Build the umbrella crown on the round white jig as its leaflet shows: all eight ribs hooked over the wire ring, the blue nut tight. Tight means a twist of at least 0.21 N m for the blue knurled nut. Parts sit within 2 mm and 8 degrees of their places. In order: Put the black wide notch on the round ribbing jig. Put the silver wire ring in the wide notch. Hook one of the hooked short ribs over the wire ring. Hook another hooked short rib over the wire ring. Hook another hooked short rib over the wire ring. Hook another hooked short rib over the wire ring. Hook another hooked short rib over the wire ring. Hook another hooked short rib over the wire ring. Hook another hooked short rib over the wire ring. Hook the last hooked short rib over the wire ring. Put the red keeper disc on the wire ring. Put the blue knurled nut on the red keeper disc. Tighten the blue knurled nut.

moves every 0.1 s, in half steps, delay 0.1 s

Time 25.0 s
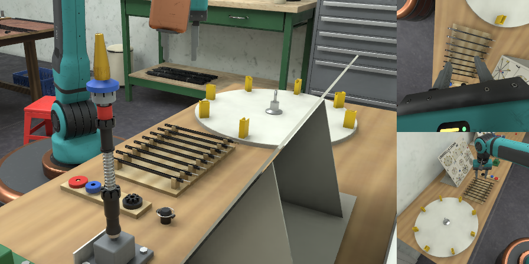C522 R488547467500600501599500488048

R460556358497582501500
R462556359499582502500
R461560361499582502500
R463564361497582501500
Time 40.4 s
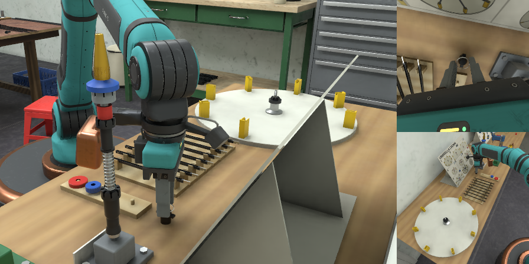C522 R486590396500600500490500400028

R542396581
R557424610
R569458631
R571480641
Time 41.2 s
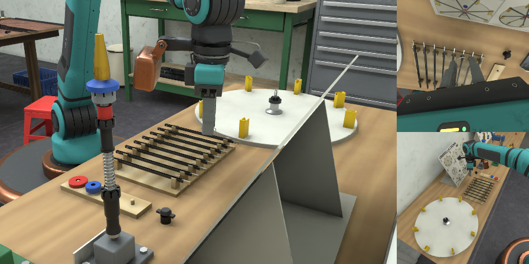C522 R506570434499600500490500400028

R572498644
R572498644
R572498644
R574498643
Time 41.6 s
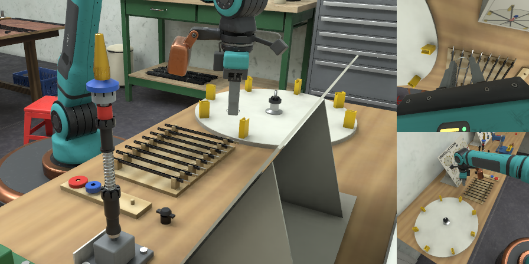C522 R519570460499600500490499400028

R574498643
R574500643
R573498642
R573498642
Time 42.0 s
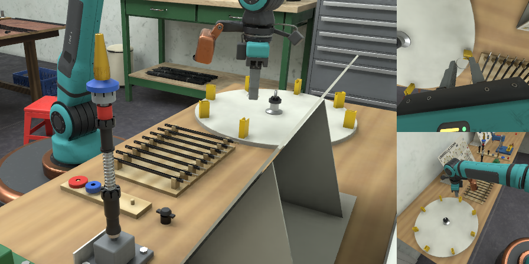C522 R533570486499600500490499400028

R573502642
R572510639
R560528621
R548548595
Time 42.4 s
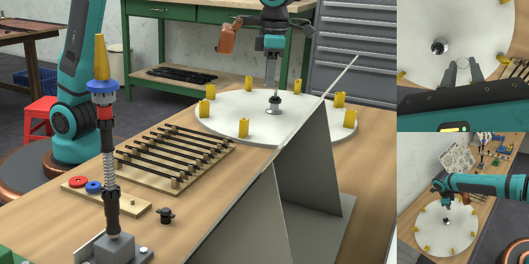C522 R546571512499600499490499400028

R527556555
R511552523
R500532504
hold
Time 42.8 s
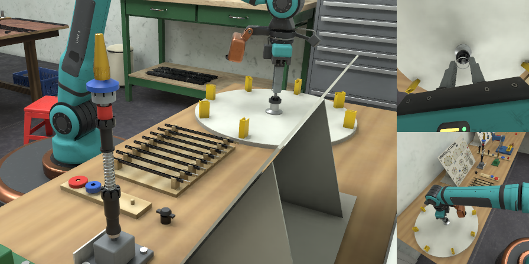C522 R553580524499600500490500400028

hold
R498496499
hold
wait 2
R496498498
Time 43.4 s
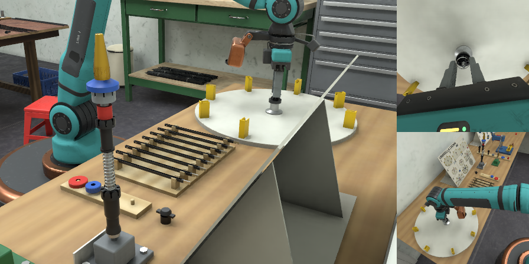C522 R553582524500600500490500400028

R495498497
hold
hold
hold
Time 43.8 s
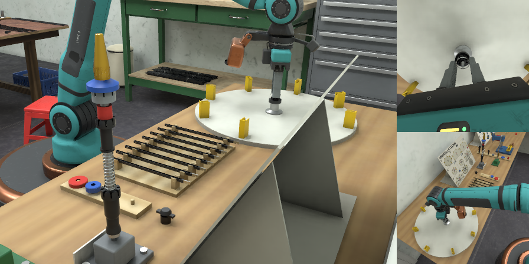C522 R552582524500600500490500400028

R498502499
R500508500
R500512500
R497512501
R497508501
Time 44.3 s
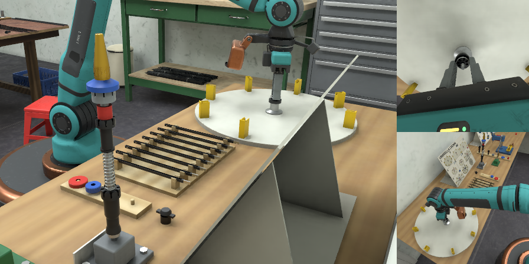C522 R553584524499600500490500400028

hold
hold
hold
R498496499500500500514
hold
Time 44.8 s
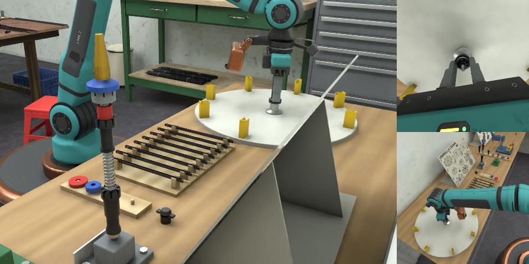C522 R553585524500600500490500400028

hold
hold
R496494500
R496476500
R494456495
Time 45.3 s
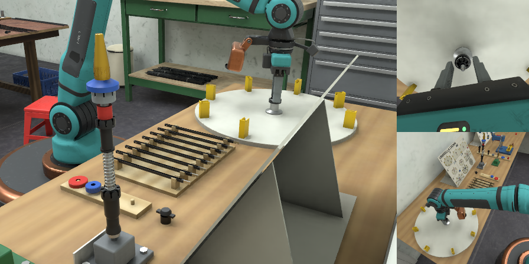C522 R553585524499600500490500400042

R475442468500504500500
R452440438500510500497
R426458408500518500500
R415476394498524499497
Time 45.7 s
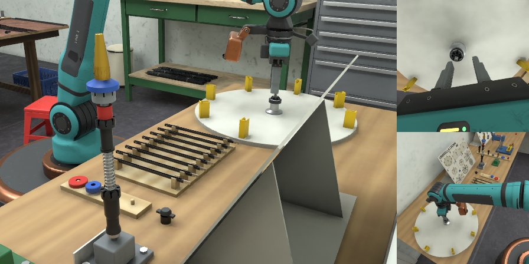C522 R549577519499600500488500401039

R409492387498528499500
R408496384500528500497
R408498384500528500500
R409500383499528502497
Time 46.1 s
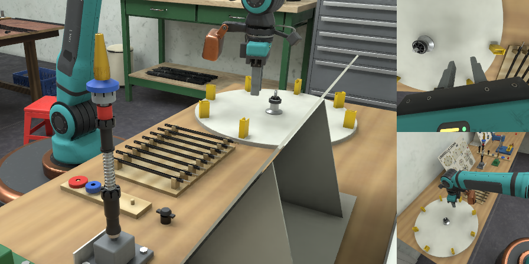C522 R533574499500600501472501404033

R408506384497530501500
R413516389497528501497
R426538408497522501500
R446558431499516502497
